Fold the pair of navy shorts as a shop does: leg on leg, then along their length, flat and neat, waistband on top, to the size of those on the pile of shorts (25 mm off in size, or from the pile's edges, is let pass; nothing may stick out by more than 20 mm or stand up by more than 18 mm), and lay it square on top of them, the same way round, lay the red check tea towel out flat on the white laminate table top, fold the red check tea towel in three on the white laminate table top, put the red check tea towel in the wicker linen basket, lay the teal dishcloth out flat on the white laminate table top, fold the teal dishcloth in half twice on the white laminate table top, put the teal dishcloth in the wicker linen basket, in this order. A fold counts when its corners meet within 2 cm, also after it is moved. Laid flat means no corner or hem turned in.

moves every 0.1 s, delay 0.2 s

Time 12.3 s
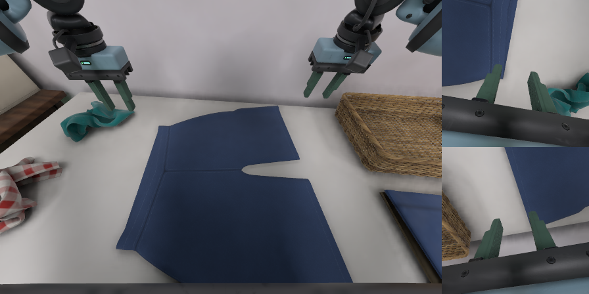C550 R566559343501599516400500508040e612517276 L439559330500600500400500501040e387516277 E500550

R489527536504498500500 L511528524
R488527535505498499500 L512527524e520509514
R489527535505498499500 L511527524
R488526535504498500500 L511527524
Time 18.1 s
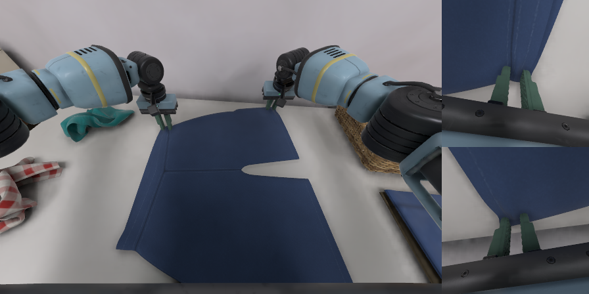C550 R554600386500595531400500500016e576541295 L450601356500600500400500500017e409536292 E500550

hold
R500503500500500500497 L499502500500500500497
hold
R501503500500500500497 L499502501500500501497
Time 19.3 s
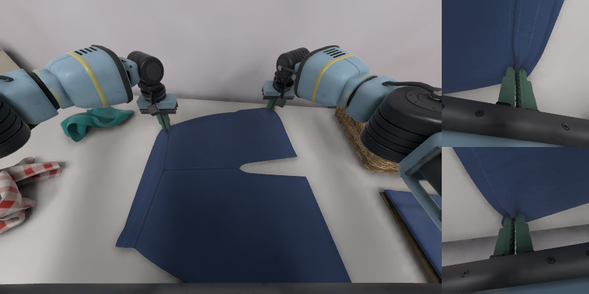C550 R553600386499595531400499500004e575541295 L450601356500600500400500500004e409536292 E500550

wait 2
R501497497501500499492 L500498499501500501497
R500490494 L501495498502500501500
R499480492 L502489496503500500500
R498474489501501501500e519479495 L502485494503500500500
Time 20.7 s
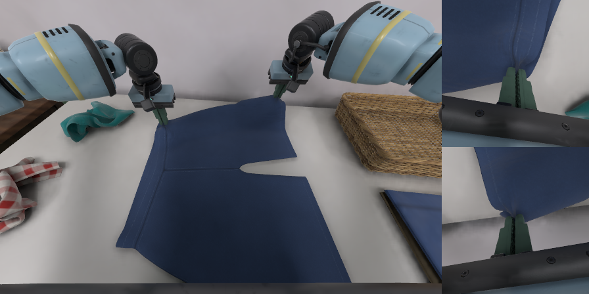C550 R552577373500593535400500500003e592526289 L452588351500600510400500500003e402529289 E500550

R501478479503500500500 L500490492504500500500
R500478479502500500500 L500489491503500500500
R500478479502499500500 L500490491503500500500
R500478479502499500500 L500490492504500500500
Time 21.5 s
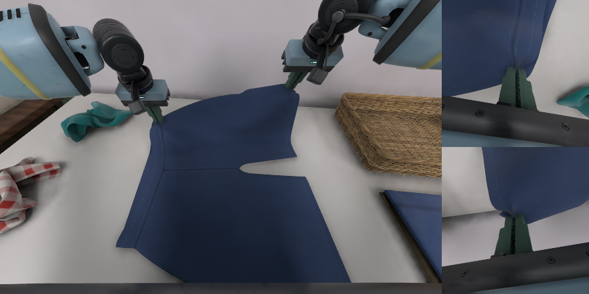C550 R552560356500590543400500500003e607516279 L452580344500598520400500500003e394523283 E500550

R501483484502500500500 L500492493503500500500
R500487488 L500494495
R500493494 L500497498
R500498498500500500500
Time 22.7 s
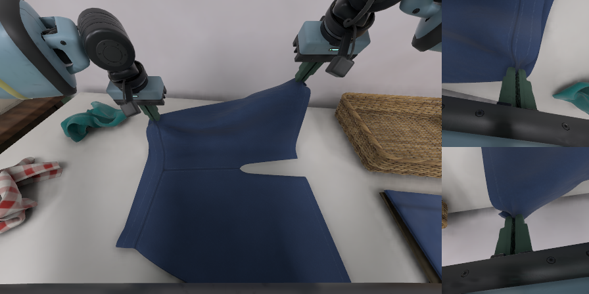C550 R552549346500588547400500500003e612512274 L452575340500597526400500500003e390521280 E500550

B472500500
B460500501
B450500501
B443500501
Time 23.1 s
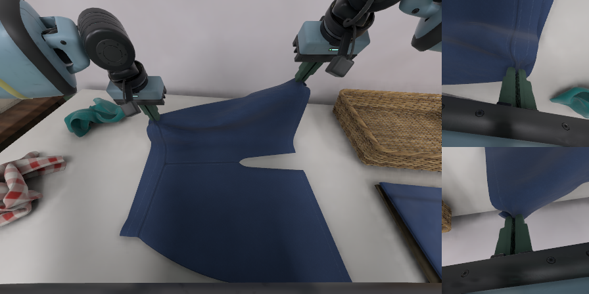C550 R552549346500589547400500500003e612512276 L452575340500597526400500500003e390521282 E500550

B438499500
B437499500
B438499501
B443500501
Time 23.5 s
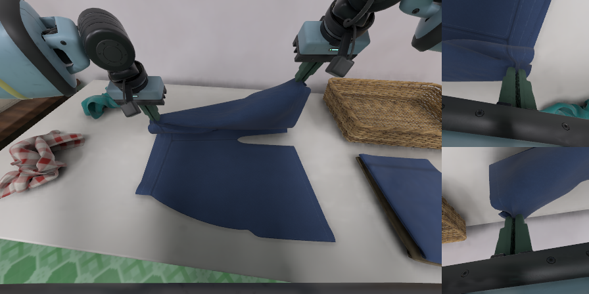C550 R552549346500588547400500500003e612512274 L452575340500597526400500500003e390521280 E500550

B450500501
B460500500
B471500500
B484500500
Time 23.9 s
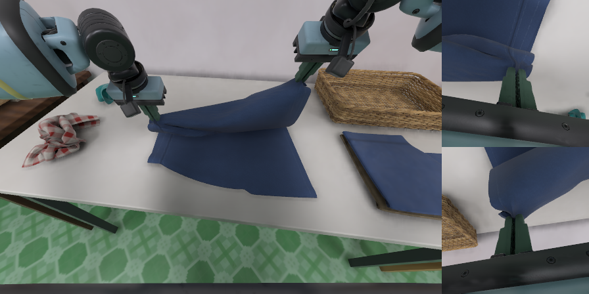C550 R552549346500588547400500500003e612512275 L452574340500596526400500500003e390521281 E500550

hold
hold
hold
hold
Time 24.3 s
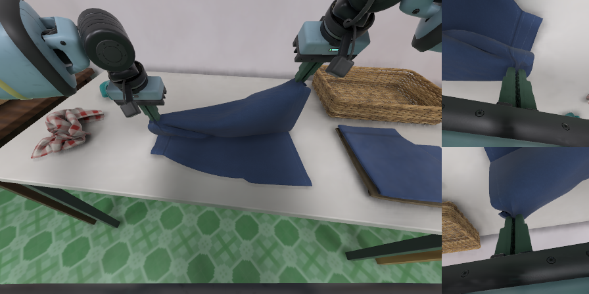C550 R552549346500588547400500500003e612512274 L452575340500596526400500500003e390521280 E500550

hold
hold
hold
hold
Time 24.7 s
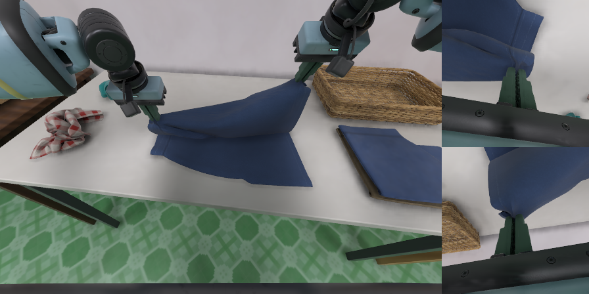C550 R552549346500588547400500500003e612512274 L452575340500597526400500500003e390521281 E500550

hold
hold
hold
hold
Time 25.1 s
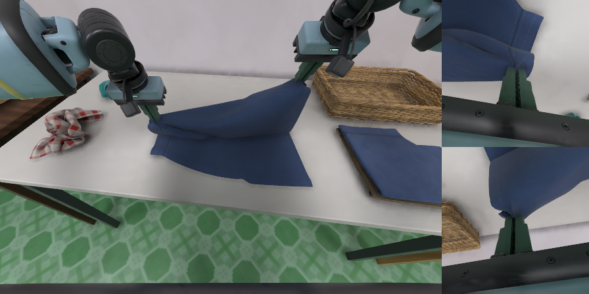C550 R552549346500588547400500500003e612512274 L452575340500597526400500500003e390521280 E500550

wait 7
R500500500
R500501500 L500501500
Re500497500 Le500497500
Re501494499 Le501494500
R500500500e501492499 Le501492500
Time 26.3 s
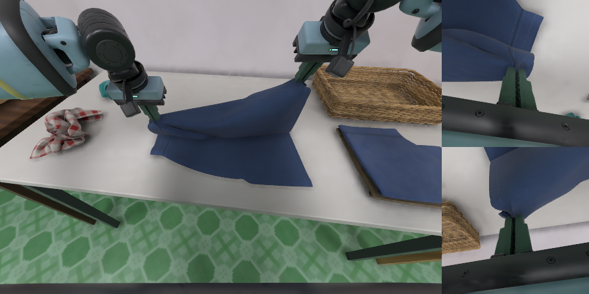C550 R552549346500588547400500500003e612512274 L452575340500597526400500500003e390521280 E500550

Re501492499 Le501493500
Re501490499 Le501491500
R500502500e501490499 L500502500e501490500
Re500489499 Le501489500
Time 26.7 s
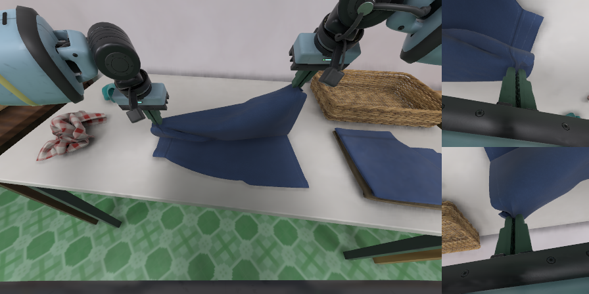C550 R552554348500588547400500500003e612514275 L452580341500597526400500500003e391523282 E500550

Re500490500 Le501491500
Re500488500 Le501489500
Re500487499 Le502487500
Re500489500 Le502489500
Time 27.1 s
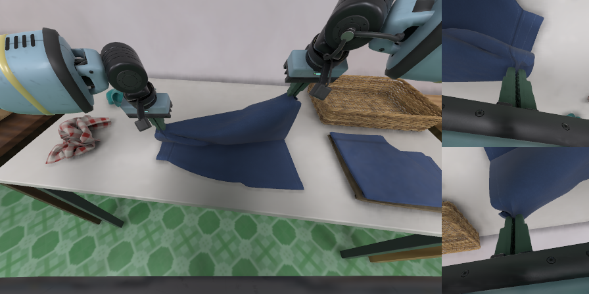C550 R552563350500588547400500500003e612517277 L452588343500597526400500500003e391527284 E500550

Re500489500 Le502490500
Re499486499 Le503487499
R500500500e499488500 L500500500e503488500
Re499488500 L499499500e503489499
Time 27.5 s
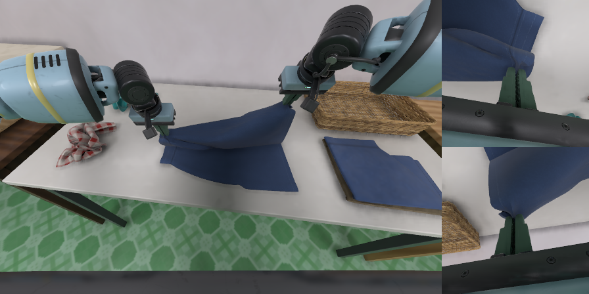C550 R552572352500588547400500500003e612521279 L452597346500597526400500500003e392531286 E500550

Re499489499 Le502490499
R500500500e499492499 Le503493500
Re499495500
R500496501 L500496501
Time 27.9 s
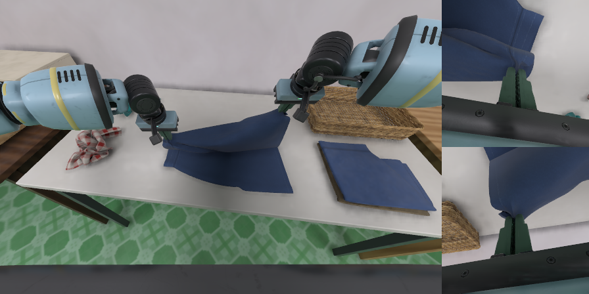C550 R552580355500588547400500500003e612524282 L452605349500597526400500500003e394534288 E500550

hold
L500499500
hold
hold
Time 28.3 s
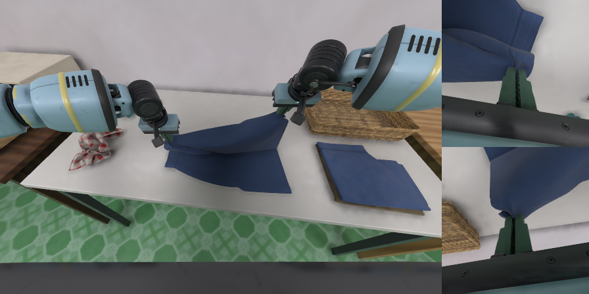C550 R552583356500588547400500500003e611526283 L452609349500597526400500500003e394536289 E500550

hold
hold
hold
hold
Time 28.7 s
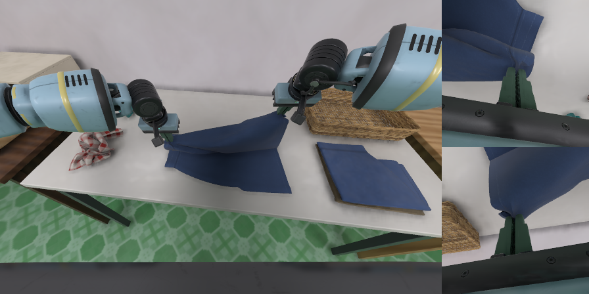C550 R552583356500588547400500500003e611526283 L452608349500597526400500500003e394536289 E500550

hold
hold
hold
hold
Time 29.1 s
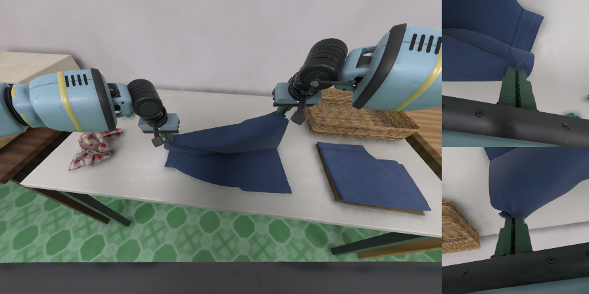C550 R552583356500588547400500500003e611526283 L452608349500597526400500500003e394536289 E500550

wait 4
Re502512501 Le500500500
R500500499e503522502
Re503526502
Re501525502
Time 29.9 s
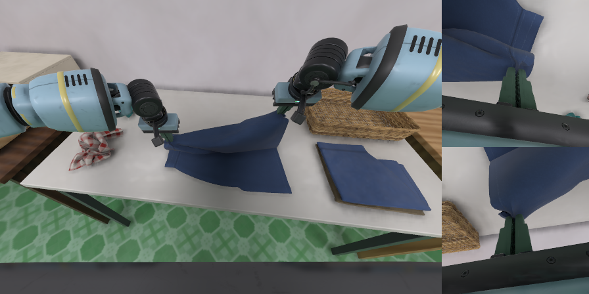C550 R552582356500588547400500500003e612527283 L452608349500597526400500500003e394535289 E500550

Re500527502
Re499526502
Re497527502
Re497525501
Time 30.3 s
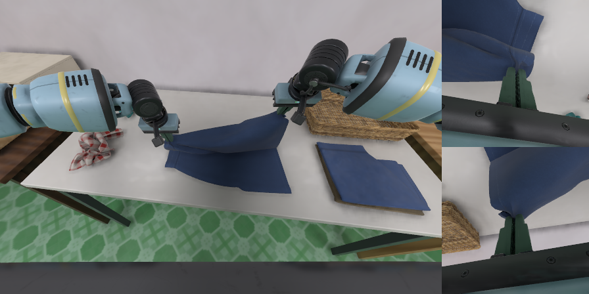C550 R552583356500588547400500500003e613539284 L452608349500597526400500500003e394535289 E500550

Re494525502
Re494526501
R500500500e492524501
Re491525501
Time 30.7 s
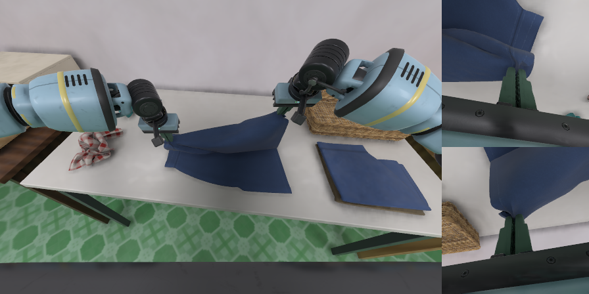C550 R552582356500588547400500500003e611550284 L452608349500597526400500500003e394536289 E500550

Re489525501
Re487525501
R500500500e487523500
R500503498502499500500e496519496 L499501500503500500500
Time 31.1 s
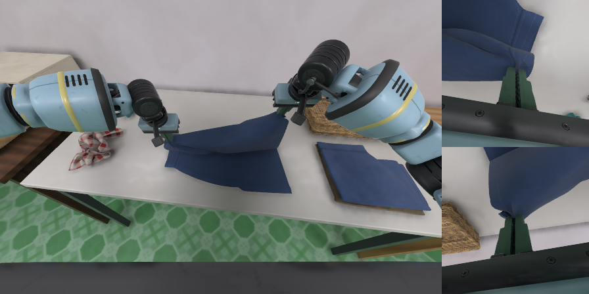C550 R552583356500588547400500500003e607561285 L452608349500597526400500500003e394536289 E500550

R500505495505498501500 L500502501507500500500
R501508492509496502500 L500502500511501500500
R501510489512494503500 L500502501514501500500
R501512487513493504500 L499503501515501500500
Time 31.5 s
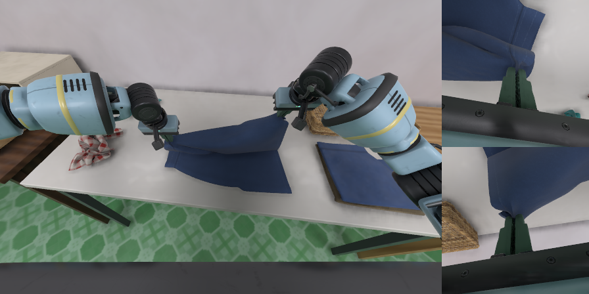C550 R552584354498586552400499498003e606569283 L452609350500595533400500500003e393536289 E500550

R500511487513493504500 L500503500515501500500
R500511487513494503500 L500503500515501499500
R500512487514494503500 L500503501516501499500e493508495
R500512487513494503500 L499502501516501500500
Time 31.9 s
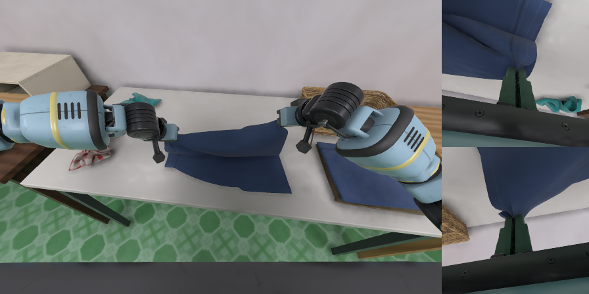C550 R552589349488574566401496487003e615575272 L452610350501585553400500502003e389538286 E500550

R501511486513493503500 L500501500515501500500
R500511486513493503500e515513466 L500502500515501500500
R500511486513494503500e512514466 L500502500516501500500
R500510488511495503500e511509471 L500501500514501500500
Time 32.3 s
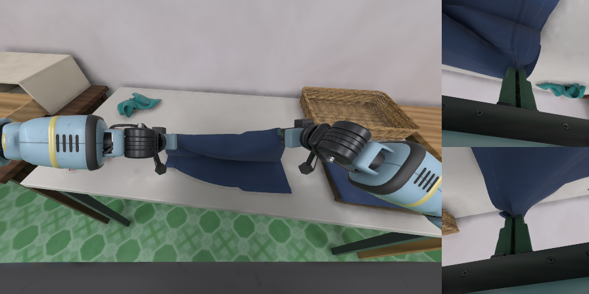C550 R552594343478559578403495477003e624580259 L452611350502571570400501503003e385542284 E500550

R499507490509495503500e505512475 L500500500511500500500
R498506491509495502500e492530470 L500500500510500499500
R500508490510495502500e480546459 L500501500511501499500
R502510488511495503500e475547451 L500501499513501500500
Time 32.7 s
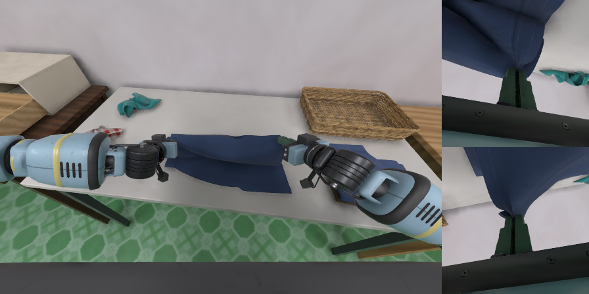C550 R551597338470546584405495469003e627585246 L452611350503558582400500504003e384549282 E500550

R503511486512495503500e478536451 L500501498515501500500
R502512485513495503500e485522456 L500501499516501500500
R501511486512495503500e492511465 L500501499514500500500
R500508490509496502500e496504476 L501500499511500500500
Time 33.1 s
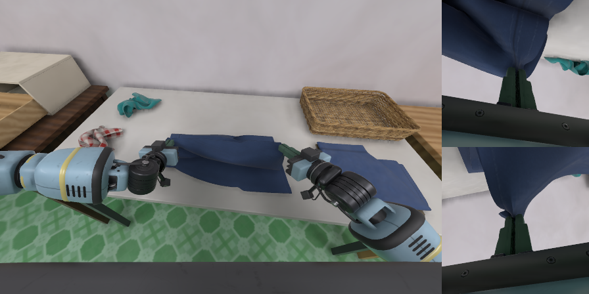C550 R552601333462531587408497461003e619602227 L452612349505542591400500505003e383555281 E500550

R500504494506498501500 L500500500507501500500
R500502497
hold
hold
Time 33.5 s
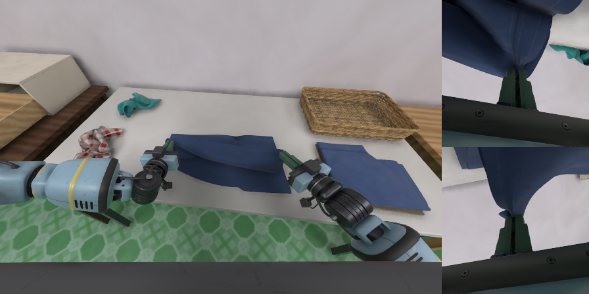C550 R552604329456518588411500455003e616606216 L452612349505526596400499506003e384560280 E500550

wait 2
R500500499 L500500499
R500503497499500500500 L500501498499500500500
R500507493497500499500 L500503497498500500500
R501511489496500498500 L499505495497500500500
R501514486495501497500e499501487 L499507493495499500500
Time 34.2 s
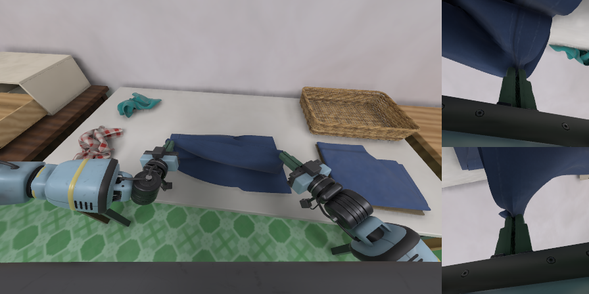C550 R552605328456518588411500455003e616606215 L452612349506526596400500506003e384560280 E500550

R501516485494501497500e496503485 L499508492495499500500
R500516484494501497500e496502486 L499507493495500500500
R500515484494501497500e497501486 L499508493495500500500
R501516484494501497500e496501486 L499508493495500500500
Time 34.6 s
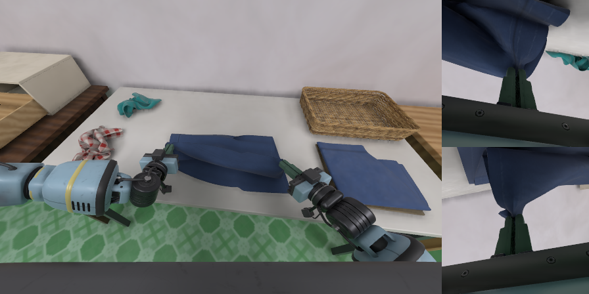C550 R552610323457525587410500456003e616606210 L452615346505531595400500505003e383561279 E500550

R501516485494501497500e496501486 L499508492495500500500
R501515485494501497500e495501486 L499507492495500501500
R501512488495501498500e495501488 L500506494495500501500
R501509491497500498500e497501491 L500504496
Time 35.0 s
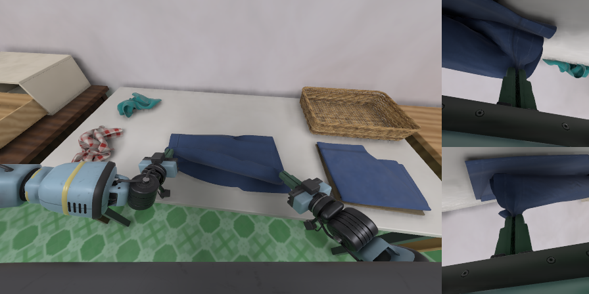C550 R552617316460535585410500457003e614606204 L452618343505539592400500505003e383560279 E500550

R501505495498500499500e499501496 L500502498499500500500
R500502498e500500498
hold
hold
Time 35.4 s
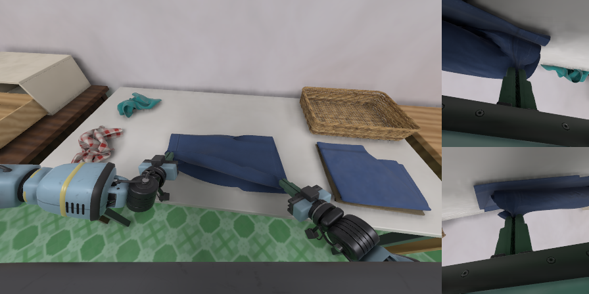C550 R552621312462541583409500458003e612606200 L452620341505543590400500506003e382560278 E500550

hold
hold
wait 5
R501500500500500500532 L499500500500500500532
hold
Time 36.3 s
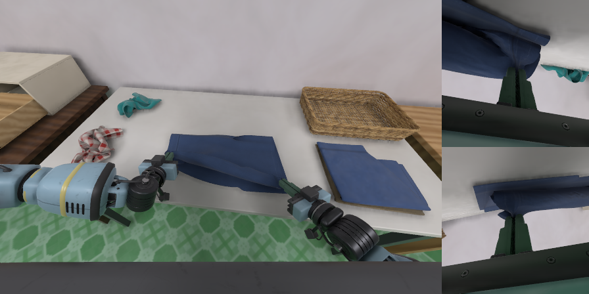C550 R552622312462541583409500458003e612607200 L452620341505543590400500506003e382560278 E500550

L500500500
hold
hold
hold
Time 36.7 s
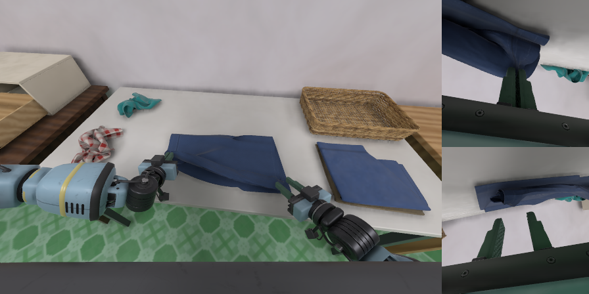C550 R553622312462541583409500458035e613606200 L451620341505543590400500506003e382560278 E500550

hold
hold
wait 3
R501499496 L500499496
R503497492 L500497491
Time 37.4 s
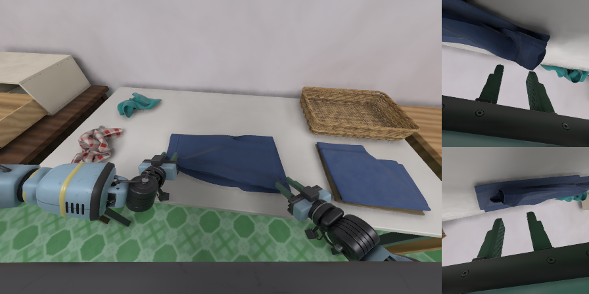C550 R553622312462541583409500458035e613606200 L451620341505543590400500506035e382560278 E500550

R507494490 L500493487498500500500
R511493489499500499500 L500490486496500500500
R515491492498499499500 L500489488493500500500e495486499
R517489495497499499500 L500489490491500500500
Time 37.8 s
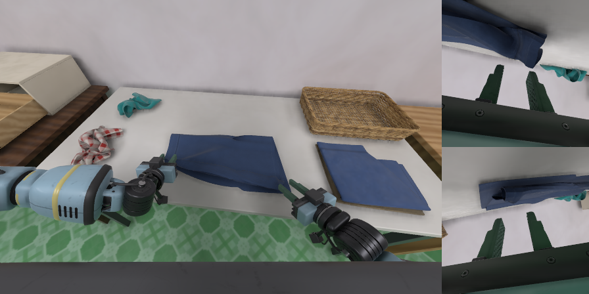C550 R554620309462541583409500458035e614604198 L451619337505544589400500506035e381560277 E500550

R519488497497499498500 L500488491489500501500
R519488498497499498500 L499487491488499501500
R518488498497499498500 L500487491488499501500
R518488498497499499500 L500488491489500501500
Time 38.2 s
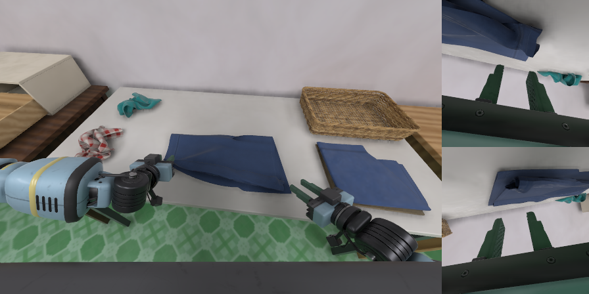C550 R561616306461545581410500457035e623595197 L451614332505555583400500506035e379553277 E500550

R516490498498499499500 L500489493491500500500
R511492499498499499500 L500492494493500500500e498486500
R505496499 L500496497496500500500
R502499500
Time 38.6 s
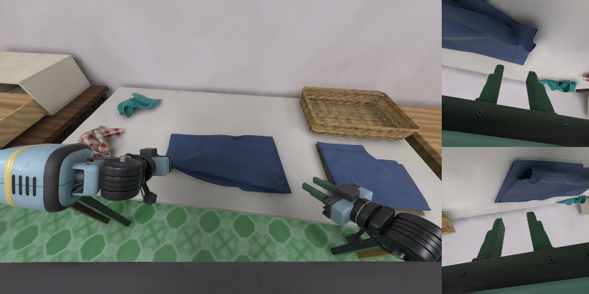C550 R569610305461549578411500455035e633583198 L451608328504569572400500506035e377547276 E500550

hold
R500500500
hold
R499500500
R498499500500500502500
R496499501499501505500
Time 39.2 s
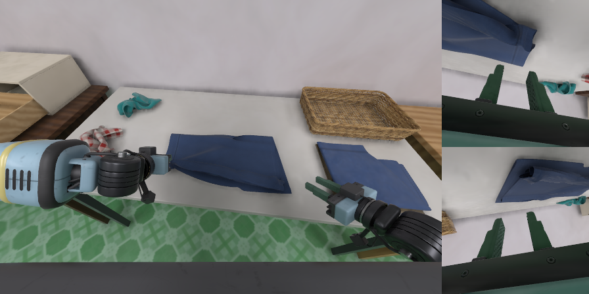C550 R570609305461550577411500455035e634580198 L451607328504570571400500506035e377544277 E500550

R494498501498501507500
R492497501497501509500
R490496501497501512500
R488495502496502514500
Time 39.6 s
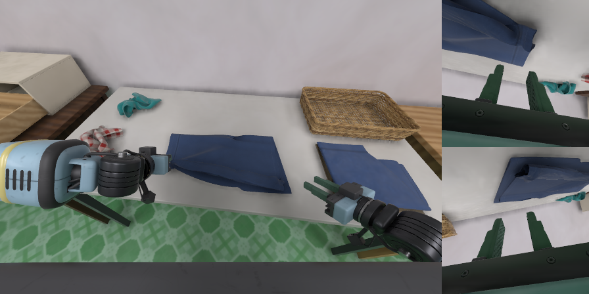C550 R568609305458549577411494456035e634581199 L451607328504570571400500506035e377544277 E500550

R486493502495502517500e499504506
R484491503494502519500e500503508
R483490503493502521500e499504508
R482487503492502524500e497506508
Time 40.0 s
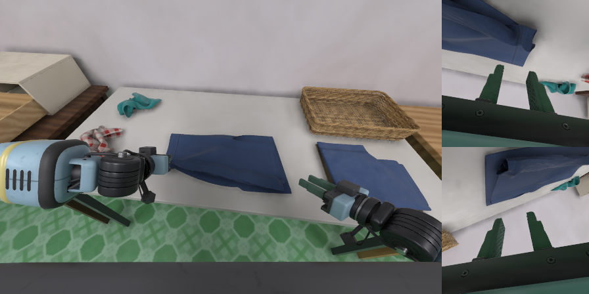C550 R563606306451544575413473459035e633583200 L451607328504570571400500506035e377544277 E500550

R481486503490502526500e497507509
R480484504489502527500e498507511
R480481505488502529500e498507512
R481478506487501532500e497507513
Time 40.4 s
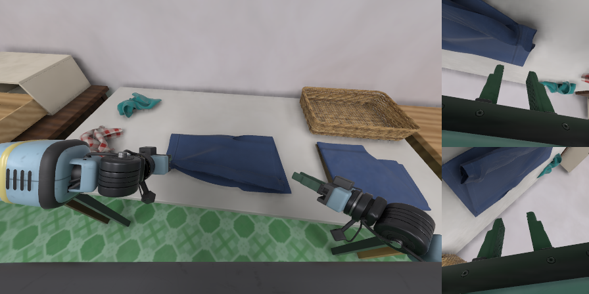C550 R555602307440534572427440468035e632586204 L451607328504570571400500506035e377544277 E500550

R482477507486501533500e497506514
R483475507484501534500e497506515
R484473508482500536500e496506516
R486472510481499537500e496506518
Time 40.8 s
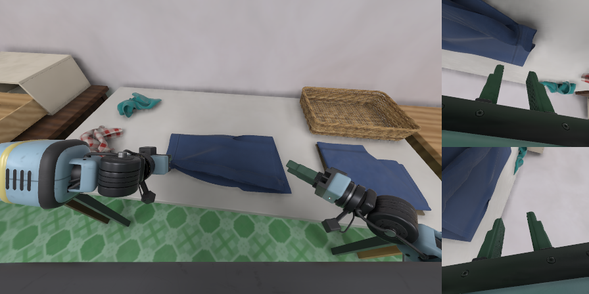C550 R547593310430517569463409485035e631590210 L451607328504570571400500506035e377544277 E500550

R488471511480498538500e496506519
R489472512478497538500e496506520
R491472514477497539500e495505521
R493472515475496539500e495504522
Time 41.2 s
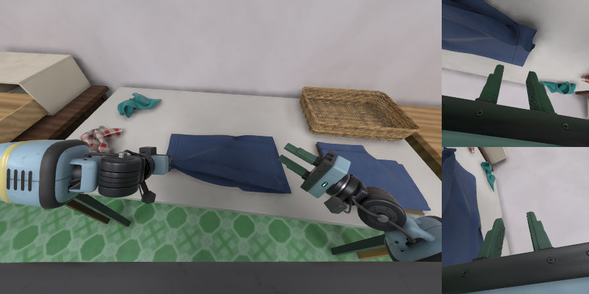C550 R541582313426499567509401509035e629593217 L451607328504570571400500506035e377544277 E500550

R495474517474495540500e494504523
R496477519473494541500e494503524
R496480521471493540500e494501525
R496483522470492539500e494499525
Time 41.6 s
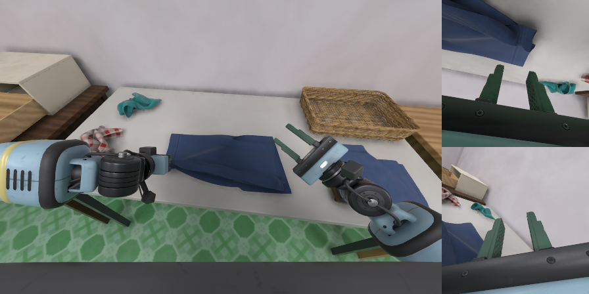C550 R538569321430478568564439546035e627594227 L451607328504570571400500506035e377544277 E500550

R496487523469492539500e494498526
R495492523468492539500e494497526
R494496524467492538500e494494526
R493499524467493536500e494492527
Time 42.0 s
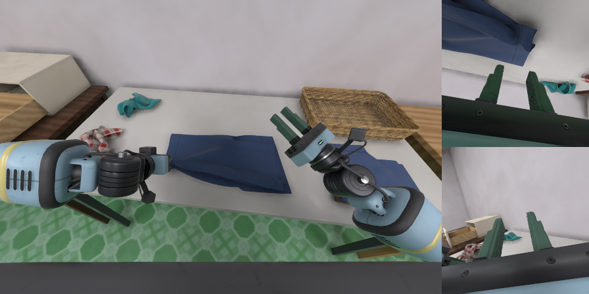C550 R536561330439469573574509566035e624594238 L451607328504570571400500506035e377544277 E500550

R491504524466493535500e494490527 L500500500
R488508522465494534500e494488527
R487511520464495532500e494486527
R485516518463496531500e494485526
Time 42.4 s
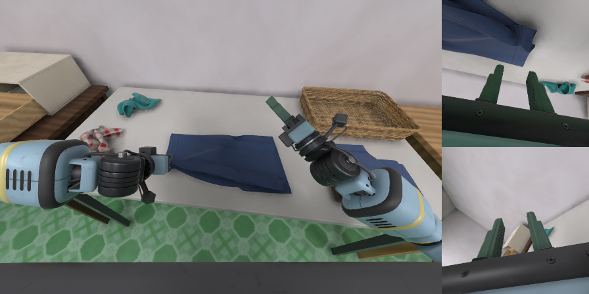C550 R533561341446476581543574551035e621591250 L451607328504570571400500506035e377544277 E500550

R484518515463498529500e494484525
R484519511463499527500e494482525
R484522507463501524500e495480524
R485524504463503522500e494479523
